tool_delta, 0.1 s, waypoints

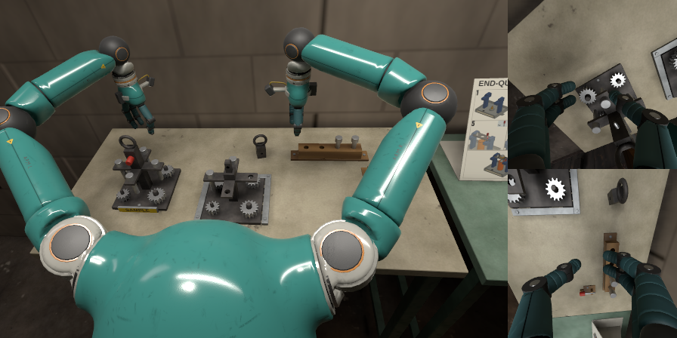R 82 536 721, 0 100 7, 6 -7 100, 31, tips 0 -25 145, 12 23 146, -12 23 146. L -375 554 785, 0 100 0, 77 0 -64, 48, tips 0 33 145, 12 -32 147, -12 -32 147. Base. Camera 1571, -5 70 72, 100 7 0

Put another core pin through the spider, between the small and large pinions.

R453522515499500499501t500499500i500500500m500500500 L500500501500500499501t500500500i500501500m500500500 B500500500
